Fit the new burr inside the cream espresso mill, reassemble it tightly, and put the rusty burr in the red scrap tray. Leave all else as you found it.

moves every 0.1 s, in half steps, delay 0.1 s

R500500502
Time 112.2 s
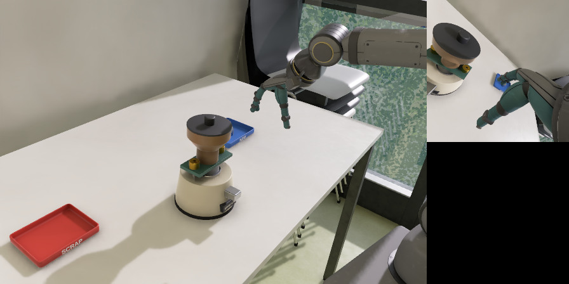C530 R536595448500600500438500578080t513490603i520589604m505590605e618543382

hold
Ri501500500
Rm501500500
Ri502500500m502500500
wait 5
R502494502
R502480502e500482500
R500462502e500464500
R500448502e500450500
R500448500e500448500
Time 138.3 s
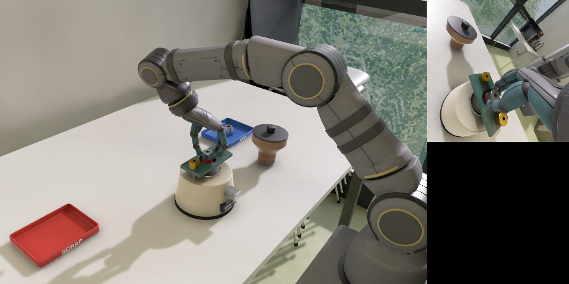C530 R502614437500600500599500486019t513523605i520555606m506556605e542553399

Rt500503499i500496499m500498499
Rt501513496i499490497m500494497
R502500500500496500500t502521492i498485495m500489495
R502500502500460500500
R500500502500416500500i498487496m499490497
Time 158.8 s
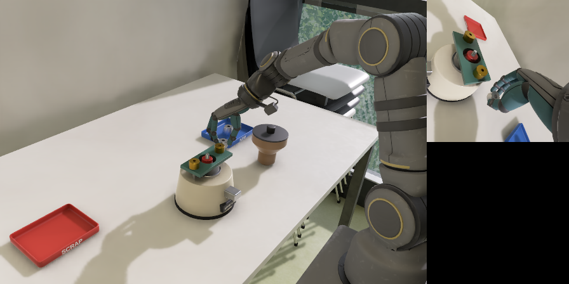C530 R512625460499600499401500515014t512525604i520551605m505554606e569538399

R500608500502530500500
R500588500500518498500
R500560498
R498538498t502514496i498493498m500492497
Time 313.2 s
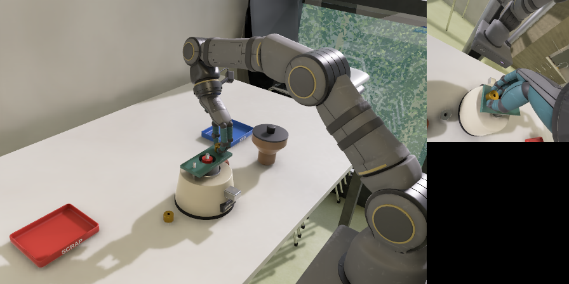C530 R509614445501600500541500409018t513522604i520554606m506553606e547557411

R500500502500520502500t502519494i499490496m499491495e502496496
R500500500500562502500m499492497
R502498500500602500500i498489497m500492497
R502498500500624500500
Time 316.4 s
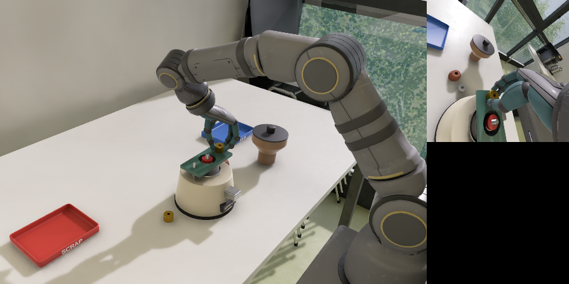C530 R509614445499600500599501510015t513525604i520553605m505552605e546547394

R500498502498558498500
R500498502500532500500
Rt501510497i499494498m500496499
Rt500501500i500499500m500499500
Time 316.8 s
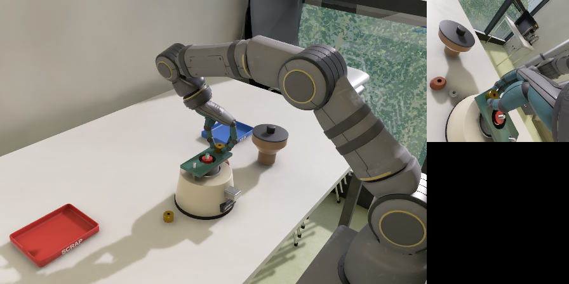C530 R509614445500600500597500474015t513525604i520554605m505552605e542553399

Rt500499500i500501500m500501500
Rt500498500i500501500m500502500
Rt500498500i500502500m500502500
Rt500498500i500502500m500503500
Rt500495500i500505500m500507500
Rt500496500
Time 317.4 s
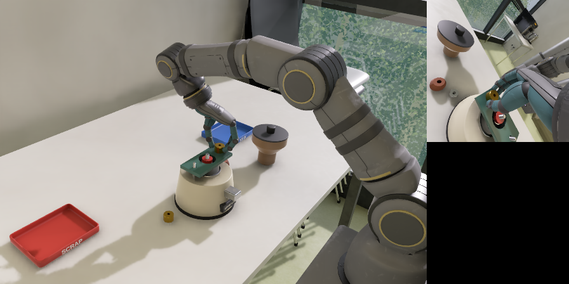C530 R509614445500600500597500474023t513521604i520557606m505557605e542554400

Rm500504500
hold
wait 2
R500482502
R500466500
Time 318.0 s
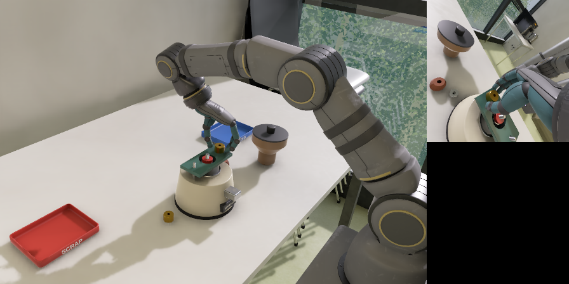C530 R509614445500600500597500474030t513518604i520561606m505561605e542554400

R496462496500490500500
R489472487498474500500
R472482470498442500500
R453488453500414500500
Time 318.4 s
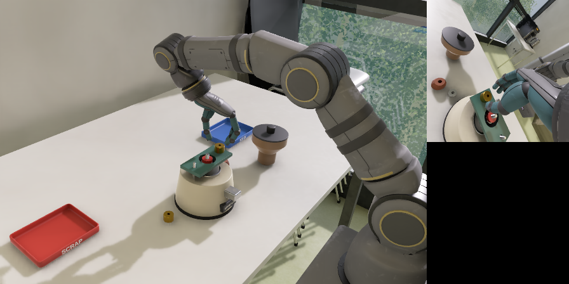C530 R507608443500600500599500489030t513518604i520561606m505561605e542551397

R438494437500390500500
R431496429500378500500
R429498425500372500500
R429500425500372500500
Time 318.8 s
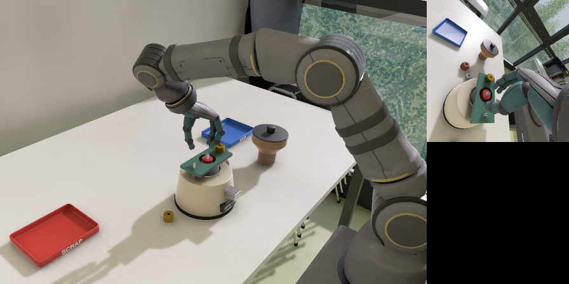C530 R495607431500600500582500557030t513518604i520561606m505561605e546544386

R433514429500372500500
R440534438500372500500
R455566453500374500500
R472594470500380502500
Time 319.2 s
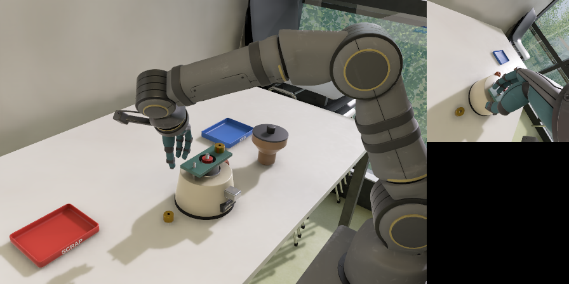C530 R484613420501600500517499599030t513518604i520561606m505561605e554538379

R485616487500390502500
R496618496498404502500
R502598500498428500500
R504568500498452500500
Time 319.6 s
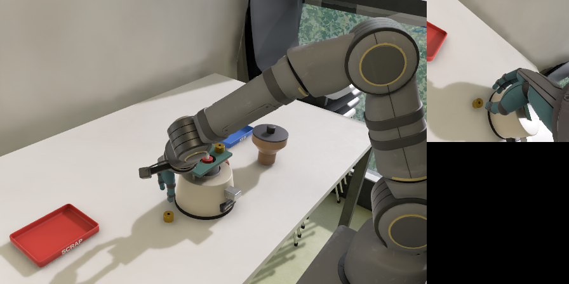C530 R482630418500600501461499592030t513518604i520561606m505561605e557537380

R502540502498474502500
R502520502498486502500
R502508504
hold
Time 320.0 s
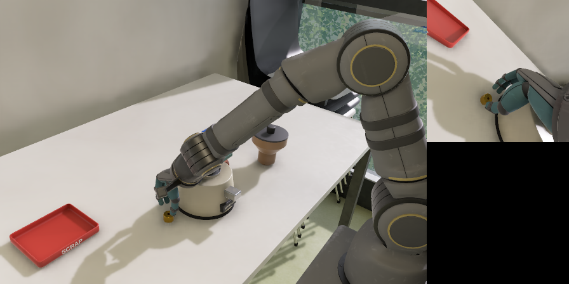C530 R483638417500600500446500584030t513518604i520561606m505561605e555538381

hold
R500500502
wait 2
R500512500
R500524500t500502500i500497500m500498500
R500532500t500505499i500497499m500498499
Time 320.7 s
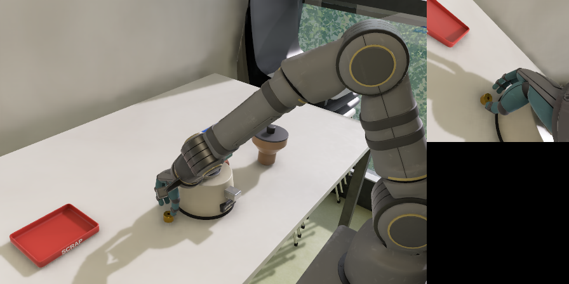C530 R483639418500600500446500584030t513518604i520561606m505561605e554539381

R500530502t500502500i500498500m500498500
R502520502t500505499i500497499m500498499
Rt501510498i499495499m500495499
R502502500t500501500i500499500m500499500
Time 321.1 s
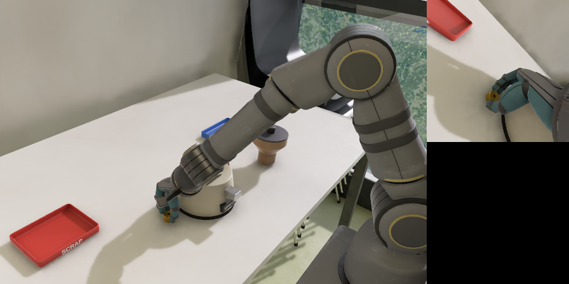C530 R483644418500600500446500584023t513522604i520557605m505558605e551540381

Rt500505499i500498500m500497500
Rt501509498i500495499m500495499
Rt501512497i499493499m500494498
R500492502t501513496i499492498m500493497
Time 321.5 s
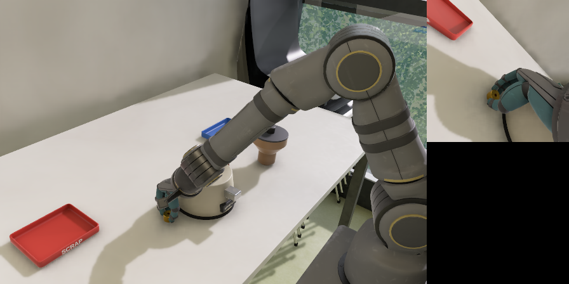C530 R483644417500600500446500584016t513526603i520555605m505556605e551540381

R500484502t501514496m500492497
R500478502i499492498
R500478502t501515496
R500484500t501515495
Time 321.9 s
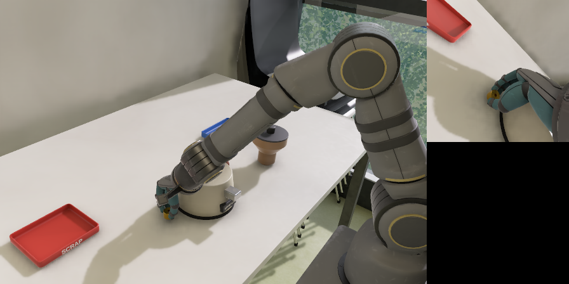C530 R483641418500600500446500584015t513526604i520554605m505555604e553539381

Rm499492498
Rt501516494m499491497
hold
hold
